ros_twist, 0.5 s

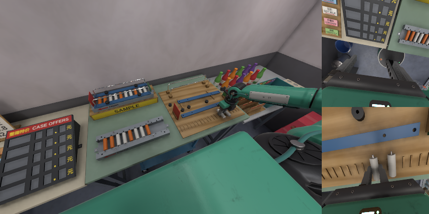R 384 -590 871, 0 0 -100, 0 -100 0, 20. L 352 412 1173, 0 0 -100, 0 -100 0, 110. Base. Head -22 50. Camera 124 -30 1473, 60 -24 -77, -37 -93 0

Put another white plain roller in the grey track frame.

right_twist: {linear: {x: 0.019, y: 0.148, z: 0.080}, angular: {x: 0.00, y: 0.00, z: -0.02}}
right_gripper: {position: 0.012}
left_twist: {linear: {x: 0.000, y: 0.000, z: 0.000}, angular: {x: 0.00, y: 0.00, z: 0.00}}
left_gripper: {position: 0.110}
cmd_vel: {linear: {x: 0.000, y: 0.000}, angular: {z: 0.000}}
head: {pan: 0.00, tilt: 0.00}
